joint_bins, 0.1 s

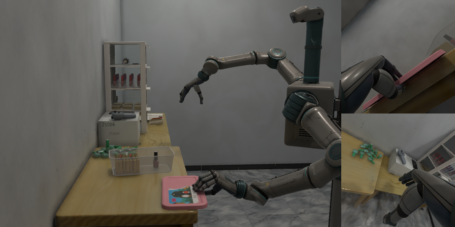R joints 140 34 42 87 94 57 -158, 648 -168 244, 0 0 -100, 100 9 0, 93, tips 15 -10 122, 21 103 119, 4 105 123, -13 105 119, -28 101 98. L joints 114 131 12 126 -109 75 -68, 382 423 14, 81 40 -43, -38 -20 -90, 11, tips 15 -31 122, 21 -59 122, 4 -55 123, -13 -54 119, -28 -54 107. Torso joints 690. Camera -40 1522 487, 43 -89 -17, -90 -43 0

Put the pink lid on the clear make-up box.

128 128 128 128 128 128 128 255 128 128 128 128 128 128 128 128 128 128 128 128 128 128 128 126 128 130 130 129 128 127 26 128 128 128 128 127 129 128 126 128 128 128 128 128 128 128 128
